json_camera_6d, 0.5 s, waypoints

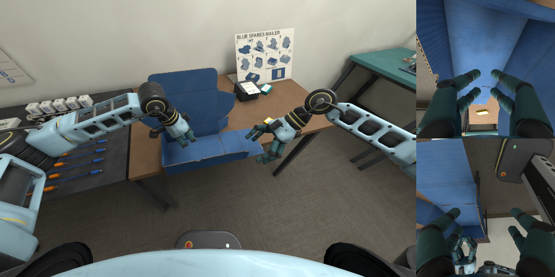R 176 34 499, -57 60 56, 18 76 -62, 84, tips 19 -50 131, 19 50 131, -19 50 131, -19 -50 131. L -76 -2 541, 29 44 85, -41 -75 53, 16, tips 19 16 131, 19 -16 131, -19 -17 131, -19 17 131. Base. Head 0 52. Camera 1345, 0 -62 -79
{"right": {"position": [0.176, 0.034, 0.499], "rotation": [0.798, 0.257, 0.545, 0.181, 0.760, -0.624], "gripper": 0.084, "thumb": [0.019, -0.050, 0.131], "index": [0.019, 0.050, 0.131], "middle": [-0.019, 0.050, 0.131], "ring": [-0.019, -0.050, 0.131]}, "left": {"position": [-0.076, -0.002, 0.541], "rotation": [-0.866, 0.499, 0.034, -0.410, -0.746, 0.525], "gripper": 0.016, "thumb": [0.019, 0.016, 0.131], "index": [0.019, -0.016, 0.131], "middle": [-0.019, -0.017, 0.131], "ring": [-0.019, 0.017, 0.131]}, "base": [0.000, 0.000, 0.000], "head": [0.002, 0.902]}

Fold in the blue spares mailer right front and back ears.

{"right": {"position": [0.178, 0.118, 0.504], "rotation": [0.846, 0.156, 0.510, 0.222, 0.767, -0.603], "gripper": 0.084, "thumb": [0.019, -0.050, 0.131], "index": [0.019, 0.050, 0.131], "middle": [-0.019, 0.050, 0.131], "ring": [-0.019, -0.050, 0.131]}, "left": {"position": [-0.065, 0.041, 0.608], "rotation": [-0.857, 0.512, 0.049, -0.421, -0.753, 0.506], "gripper": 0.017, "thumb": [0.019, 0.016, 0.131], "index": [0.019, -0.016, 0.131], "middle": [-0.019, -0.016, 0.131], "ring": [-0.019, 0.017, 0.131]}, "base": [0.000, 0.000, 0.000], "head": [0.003, 0.902]}
